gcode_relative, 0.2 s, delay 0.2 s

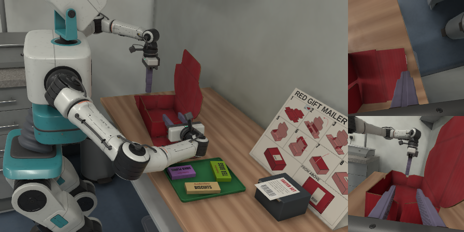R 455 -91 80, -3 99 -10, 100 4 5, 53. L 451 281 34, 1 -7 -100, 2 100 -7, 0. Base. Camera 14 -1312 748, 31 84 -45, 95 -29 10

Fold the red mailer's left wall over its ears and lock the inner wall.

T1 G91 G1 X0.0 Y0.0 Z0.0 A0.0 B0.0 C0.0 S55.2
T2 G91 G1 X0.4 Y1.9 Z-2.3 A0.5 B-0.1 C0.0 S0.0
